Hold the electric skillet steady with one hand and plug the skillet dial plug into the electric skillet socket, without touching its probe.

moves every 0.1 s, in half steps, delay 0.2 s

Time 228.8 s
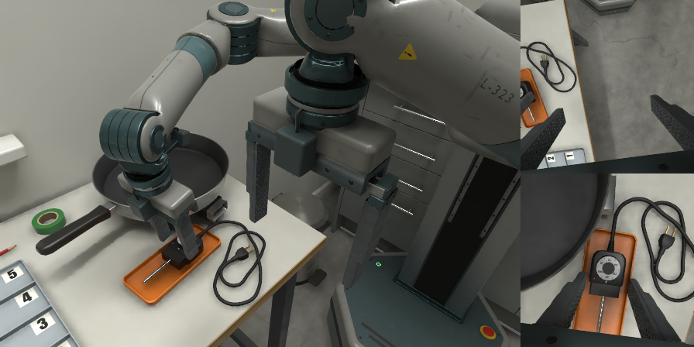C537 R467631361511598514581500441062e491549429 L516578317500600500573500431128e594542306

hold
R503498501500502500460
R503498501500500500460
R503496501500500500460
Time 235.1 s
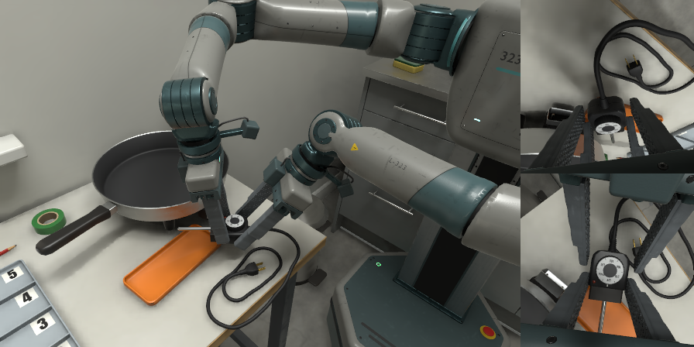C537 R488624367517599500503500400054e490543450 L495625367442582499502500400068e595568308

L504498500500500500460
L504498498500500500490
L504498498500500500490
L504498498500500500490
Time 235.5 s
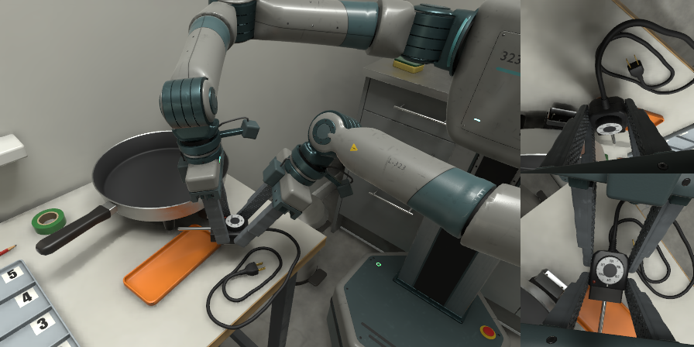C537 R488624367517598500503499400054e490543450 L495625367443582499502500400054e595568308

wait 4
R503496501500500500513
hold
hold
hold
R500488500502498499500
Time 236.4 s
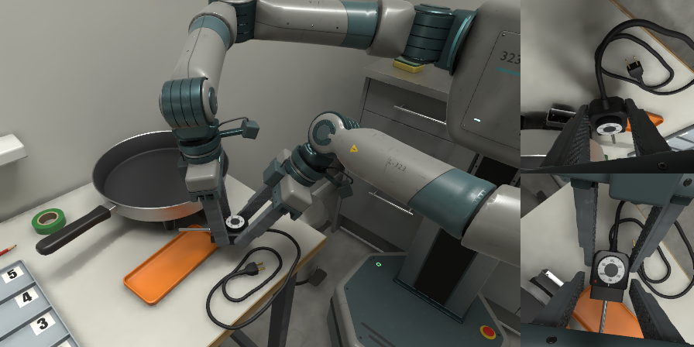C537 R488623367517598500502499400067e490543450 L495625367443582499502500400054e595568308

R498470501502496499500
R493446503503490497494
R488424508506482493500
R485420516510472489488 L510498502500502500500
R485434524514464487500 L522500501500508500500
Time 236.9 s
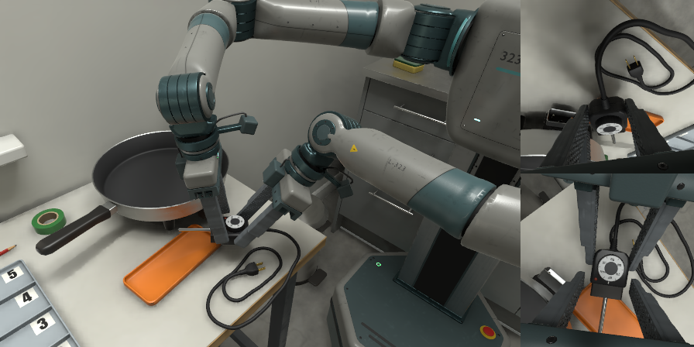C537 R487617367519598502507501400067e490541449 L495625367443582499502500400054e595568308

R485452531518458485483 L542506501500518500500
R485470535519456485500 L563512503501530502500
R486482537519454485495e503492448 L574518504501538502500
R486490537520454486500e504496450 L574520508501542502500
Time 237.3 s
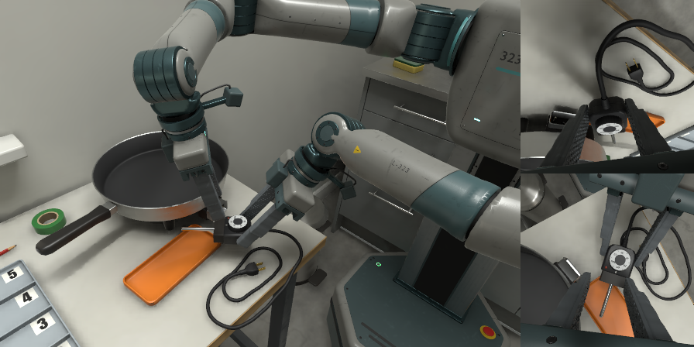C537 R484609371524596514527507404050e490538444 L500626367443582503495500400054e598569304

R484494538521454488495 L566518510500546500500
R483494541522454490500 L551518512500546500500
R482496539522454490496e507486448 L539516513500546500500
R482496539522454490500e510474449 L525514513500544500500
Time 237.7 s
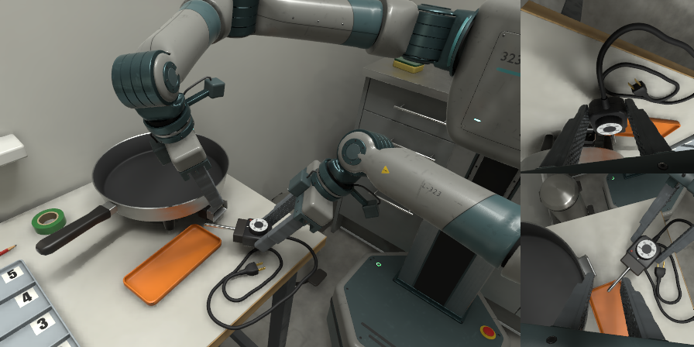C537 R482608376526592528547513413040e490538438 L509629368444582514476500403054e605571295

R484496533519458494500e510470454 L517510514500540500500
R488494527515466495500e509476461 L510508508500532500500
R491496519510476498500e507482471 L507504506500522500500
R495496513506486499500e504490480
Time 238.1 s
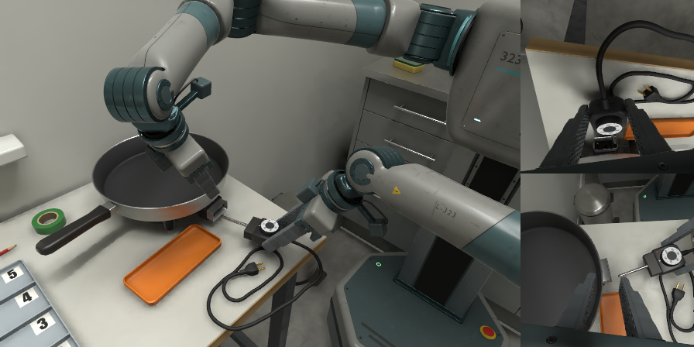C537 R479608382522587543566519428036e492533432 L513631370449582527454500411054e608570293

R499496507504494500497e502500486 L503498503
hold
hold
hold
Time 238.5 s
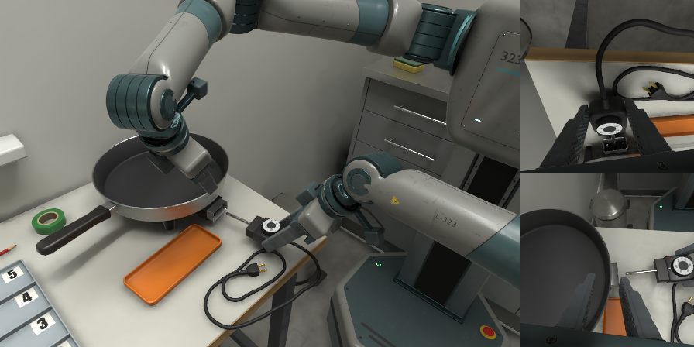C537 R477608384519586548572521434033e492532430 L513632371451582530448500415054e608570292

R504498498
hold
hold
hold
R504518505498500501496
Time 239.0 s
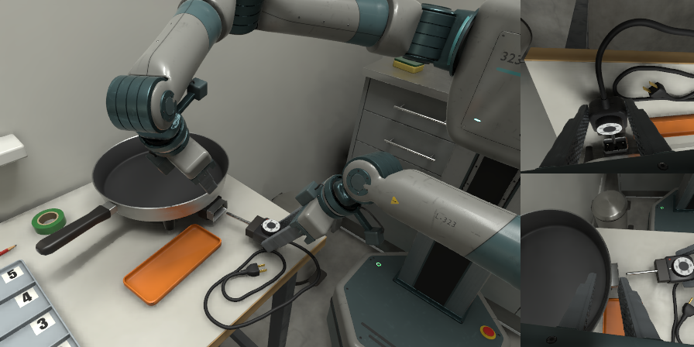C537 R477608384519585548572521434033e492532430 L513632371451582530448500415054e608570292

R505538511498500501489
R507560516
R508570518
R508566514
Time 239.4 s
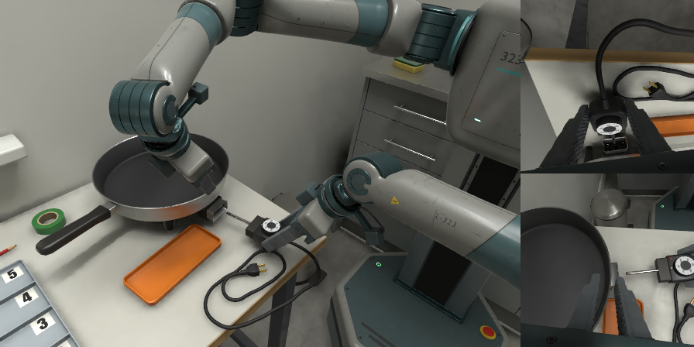C537 R478614385519586548572521434022e492535431 L513632371451582530448500415054e608570292

R508550512e498522495
R505532506e499514494
R504514505500500500497
hold
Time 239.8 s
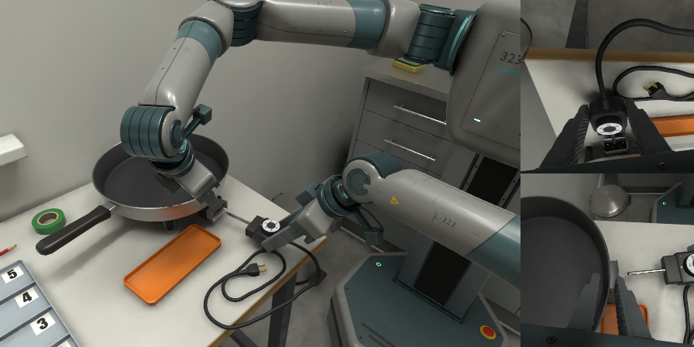C537 R478621387519586548572521434022e491538432 L513632371451582530448500415054e608570292

hold
hold
R503498501500500500481
hold
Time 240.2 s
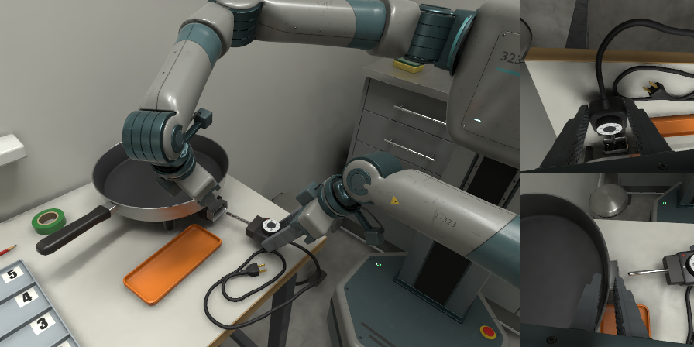C537 R478622387519586548572521434019e491539432 L513632371451582530448500415054e608570292

hold
hold
hold
hold
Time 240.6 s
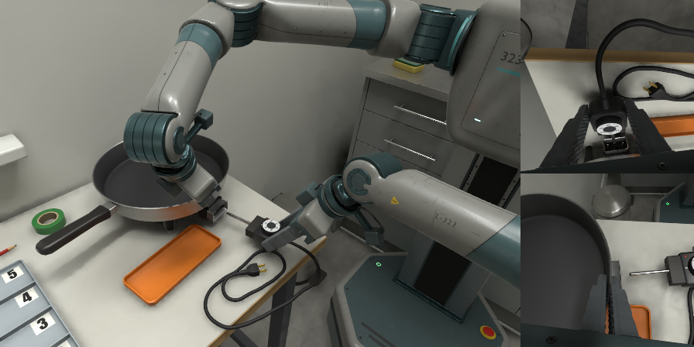C537 R478622387518585549573522435005e491539431 L513632371451582530448500415054e608570292

L497498503
L491498509
L482498513502500499500
L476498515
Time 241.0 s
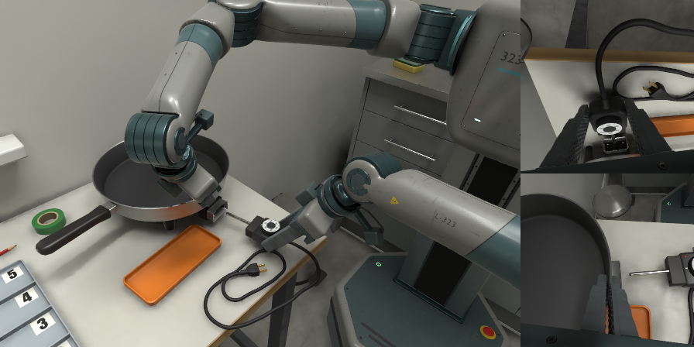C537 R478622387517585550573523436005e491539431 L512632371451582530448500415054e607570293

L474496516
L475496518
L479496516
L480498514
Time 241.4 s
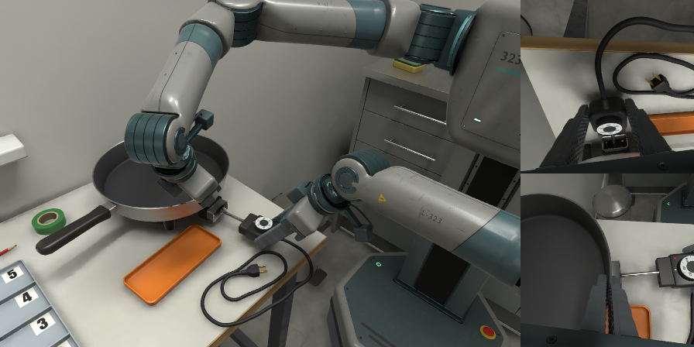C537 R478622387517585550573523436005e491539431 L508632373452582531448502415054e604570296

L483498512
L486496508
L492496506
hold
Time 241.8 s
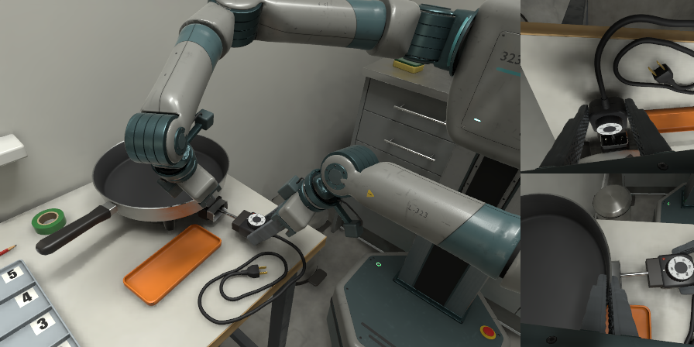C537 R478622387517585550573523436005e491539431 L505632375452582531448501415054e602570299

hold
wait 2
L497498503e493496508
L493498508
L485496511
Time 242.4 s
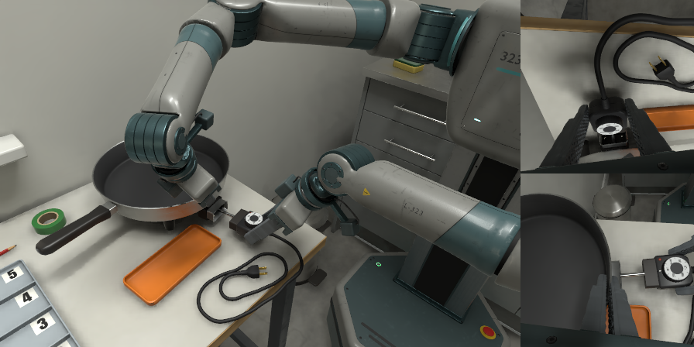C537 R478622387517585550573523436005e491539431 L504632376452582531448501415054e601570300

R506498499 L482496515
R507498497 L481496515
R511498495 L482496513
R516498493496506495500 L485496511
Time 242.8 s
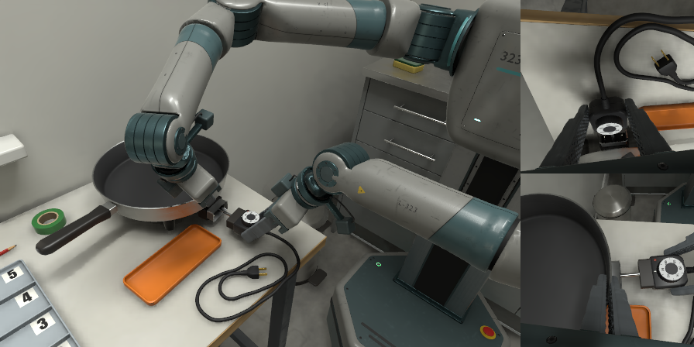C537 R478622387517585550573523436005e491538431 L502632377452582531448502415054e599570302

R520498491494508496500 L487496510502500504500
R525498487493508494500 L487496510
R527498486493510494500 L485496511
R527498486 L482496515502500504500
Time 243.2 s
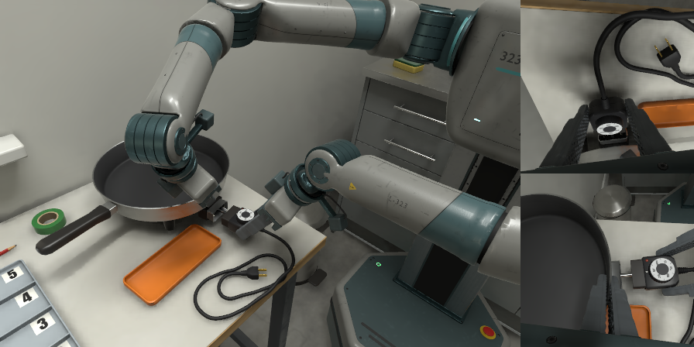C537 R479622387518585550572523435005e491539431 L500632379452582531448501415054e598570304

L475496518
L469496523
L467494524
L467494524
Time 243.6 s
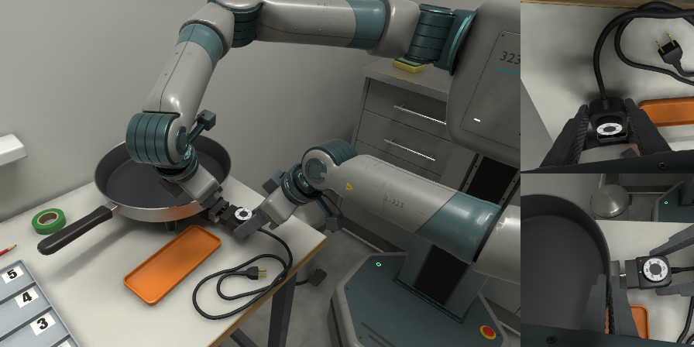C537 R480622386518585549572523434005e491539431 L497632380452582531447501415054e597570306

R519498489495506494500 L467494524
L467496524
L469496523
L472496521
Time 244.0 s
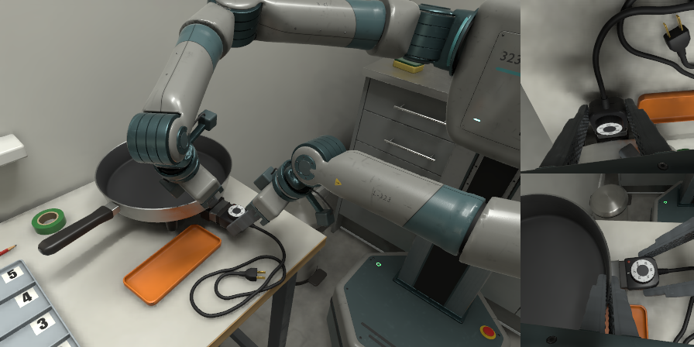C537 R480622386518585549571522434005e491539431 L494632382452582531447501415054e594570310

L470494522
hold
R521498488
hold
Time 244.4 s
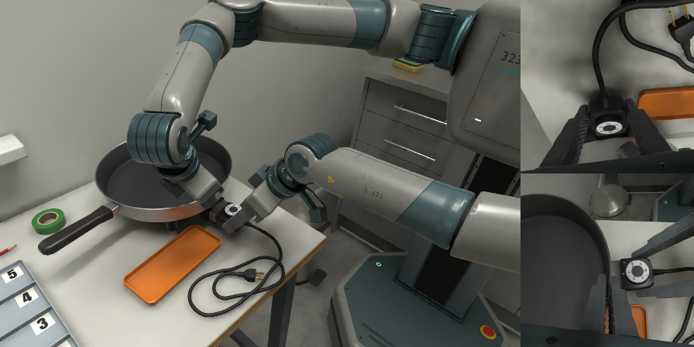C537 R480622386518585549571523434005e491539431 L492632383453583531447502415055e592570313

hold
hold
hold
R513496494497504497500 L496496506502500504500
R508496499500500500514 L507496501501500502512e499496498
